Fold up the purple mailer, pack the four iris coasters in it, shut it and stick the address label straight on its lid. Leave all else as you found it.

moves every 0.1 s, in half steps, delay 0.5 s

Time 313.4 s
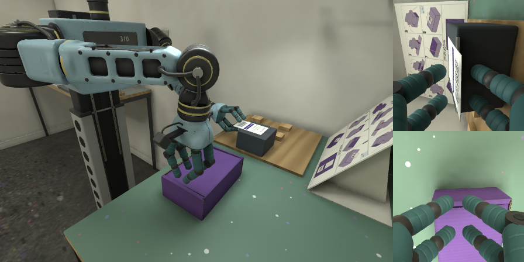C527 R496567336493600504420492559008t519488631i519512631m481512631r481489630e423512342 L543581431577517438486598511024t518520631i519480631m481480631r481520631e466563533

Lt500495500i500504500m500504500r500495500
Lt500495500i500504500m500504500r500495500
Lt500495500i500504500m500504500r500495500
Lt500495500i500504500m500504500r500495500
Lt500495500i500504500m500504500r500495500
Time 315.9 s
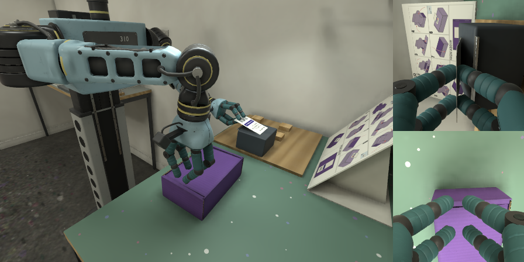C527 R496567336493600504420492559008t519488631i519512631m481512631r481489630e423512342 L543574431577517438487599510000t518504630i519492630m481492630r481504630e471560535

L434482395513500516500e521562364
L431484391513500516500e511556352
L431484391513500516500e502546346
L431486391511500515500e493532347
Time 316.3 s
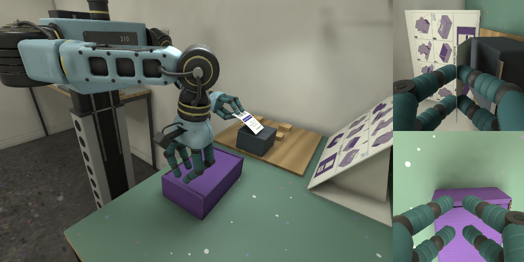C527 R496567336493600504420492559008t519488631i519512631m481512631r481489630e423512342 L537567421577524440481597514000t518504630i519492630m481492630r481504630e478564526

L433488397509500514500e486518359
L437492404508500512500e482506375
L440494412507500509500e480500391
L442498417505500509500e480494404
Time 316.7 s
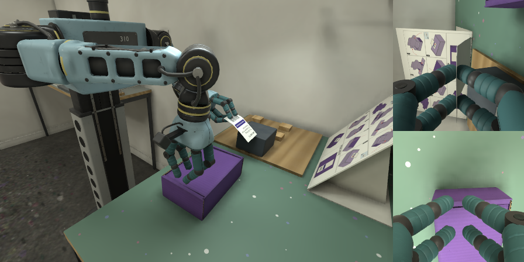C527 R496567336493600504420492559008t519488631i519512631m481512631r481489630e423512342 L527565404575535444472594521000t518504630i519492630m481492630r481504630e480574503

L443500420503502508500e477492411
L445502421504502506500e474488417
L445504421504502506500e473484421
L447504426e475480426
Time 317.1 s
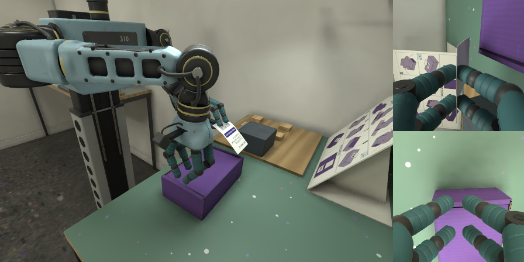C527 R496567335493600504420492559008t519488631i519512631m481512631r481489630e423512342 L516563387573544447465590526000t518504630i519492630m481492630r481504630e477576481

L462502449
L479500472
hold
hold
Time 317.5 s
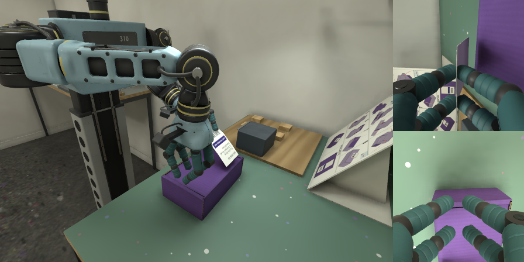C527 R496567335493600504420492559008t519488631i519512631m481512631r481489630e423512341 L507564373571548448461588529000t518504630i519492630m481492630r481504630e473575466

L499500504499500502500
Lt500494497
hold
L499506502
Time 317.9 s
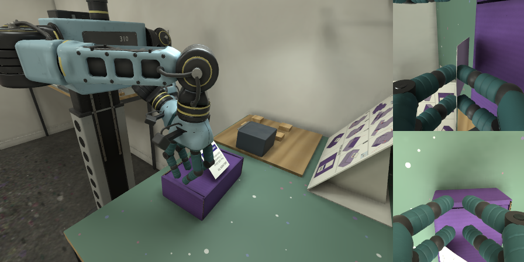C527 R496567335493600504420492559008t519488631i519512631m481512631r481489630e423512341 L501564365570549449460587530000t518504630i519492630m481492630r481504630e471573460

L499518502
R512504518498500499500 L497528503
R541512544497500497500 L493534508501500503500
R566518569 L489536511504500506500
